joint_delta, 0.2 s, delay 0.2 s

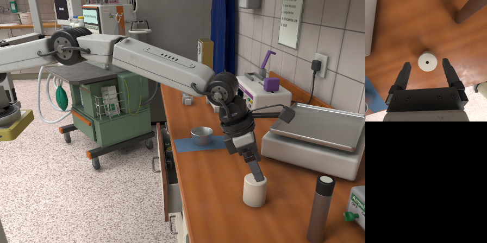R joints 24 71 36 6 49 -13, 776 -285 992, 41 -10 -91, -24 -97 0, 67. Camera 567 -825 1337, 8 92 -39, 100 -10 -2

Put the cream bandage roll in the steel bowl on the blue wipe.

R500507493500499500500
